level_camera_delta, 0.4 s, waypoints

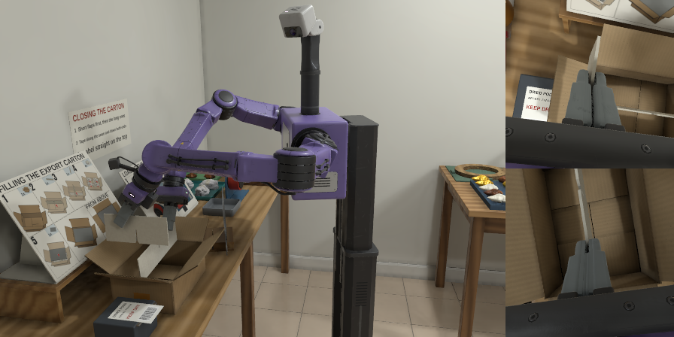R -276 532 1293, -11 87 -48, -97 1 23, 2. L -350 426 1086, -56 82 13, 22 0 98, 6. Base. Camera 705, -1 26 96, 100 2 0

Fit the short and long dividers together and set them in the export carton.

R501539504495500501502 L500500501500500500498 B500500500
